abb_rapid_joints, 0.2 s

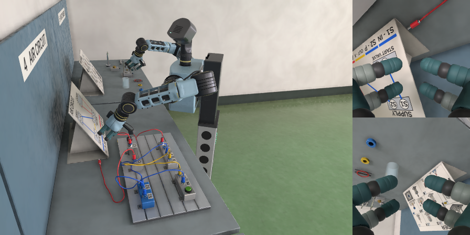R joints 112 70 -94 120 75 -95 -12, 491 -326 1042, 42 -26 -87, 52 86 0, 29, tips 19 -23 109, 19 23 109, -19 23 109, -19 -23 109. L joints 58 145 -71 133 -56 41 63, 307 480 979, 55 -8 -83, 14 99 0, 19, tips 19 18 109, 19 -18 109, -19 -19 109, -19 19 109. Torso joints 642. Base. Camera -184 1391 1586, 17 -88 -45, -98 -21 4
T_ROB_R: MoveAbsJ [111.7,70.1,-94.1,119.7,75.1,-94.8,-12.3], vmax, fine, tool0;
T_ROB_R: g_MoveTo 29.4;
T_ROB_R: Set_thumb [18.6,-22.8,109.0];
T_ROB_R: Set_index [18.6,22.8,108.9];
T_ROB_R: Set_middle [-18.6,22.9,109.3];
T_ROB_R: Set_ring [-18.6,-23.3,109.4];
T_ROB_L: MoveAbsJ [57.8,144.5,-71.0,132.9,-55.9,40.8,63.1], vmax, fine, tool0;
T_ROB_L: g_MoveTo 19.3;
T_ROB_L: Set_thumb [18.6,17.7,109.1];
T_ROB_L: Set_index [18.6,-17.8,108.8];
T_ROB_L: Set_middle [-18.6,-18.6,108.9];
T_ROB_L: Set_ring [-18.6,18.6,108.8];
Set_torso [642.2];
Set_base [0.0,0.0,0.0];

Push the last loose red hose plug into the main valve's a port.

T_ROB_R: MoveAbsJ [111.9,70.6,-94.0,120.2,75.1,-94.9,-12.2], vmax, fine, tool0;
T_ROB_R: g_MoveTo 29.1;
T_ROB_R: Set_thumb [18.6,-22.8,108.9];
T_ROB_R: Set_index [18.6,22.7,108.7];
T_ROB_R: Set_ring [-18.6,-23.4,109.3];
T_ROB_L: MoveAbsJ [58.3,145.2,-71.1,133.4,-55.7,40.9,62.9], vmax, fine, tool0;
T_ROB_L: g_MoveTo 19.5;
T_ROB_L: Set_thumb [18.6,17.7,109.0];
T_ROB_L: Set_index [18.6,-17.7,108.9];
T_ROB_L: Set_middle [-18.6,-19.3,109.4];
T_ROB_L: Set_ring [-18.6,19.2,109.3];
Set_base [3.2,1.6,-0.8];
